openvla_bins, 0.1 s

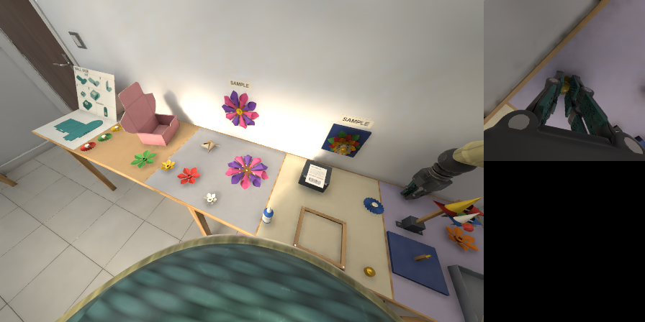R 763 150 728, 9 65 75, 11 74 -66, 14. Base. Camera 1450, 0 -67 -75

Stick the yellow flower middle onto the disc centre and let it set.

128 126 126 128 128 128 24 128 128 128
